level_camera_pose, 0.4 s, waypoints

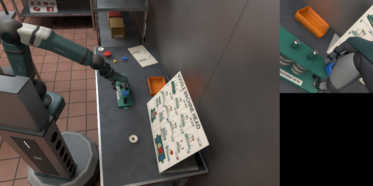R -57 774 737, 0 100 0, 100 0 8, 26, tips 15 19 124, 15 78 126, 6 43 74. Base. Camera 883, 5 73 68, 100 -7 0
R486694434500600500600500508026t500500500i500500500m500500500 B500500500

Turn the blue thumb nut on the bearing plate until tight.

R489693434500600500600500506025i500498500
